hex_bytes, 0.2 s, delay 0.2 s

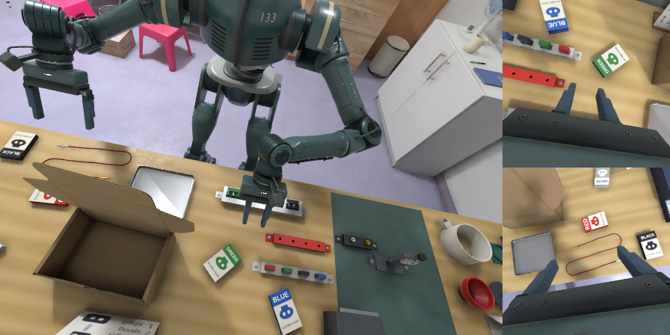R -378 495 397, -6 87 -49, -99 0 12, 110. L 114 587 200, -6 87 -50, -99 1 13, 38. Base. Camera 676, 15 84 52, 98 -18 0

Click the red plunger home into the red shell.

8008008008008008000009216DA93380780D804A68800800800
